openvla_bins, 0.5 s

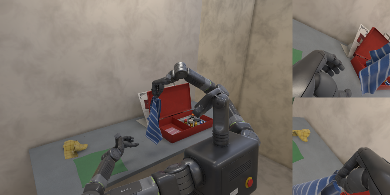R 57 -8 1186, -18 88 43, -83 -37 42, 0, tips 9 40 124, 18 43 123, 4 53 128, -13 47 122, -28 49 109. L -69 257 1152, 80 6 59, 56 27 -78, 44, tips 15 -17 124, 21 -77 125, 4 -77 125, -13 -77 121, -28 -79 109. Base. Camera 782, -1 -94 -34

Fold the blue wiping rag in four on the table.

128 128 128 128 128 128 0 128 128 128 128 128 128 128 128 128 128 128 128 128 128 128 128 128 128 128 128 128 119 128 128 128 128 128 128 128 128 128 128 128 128 128 128 128 128 128 128
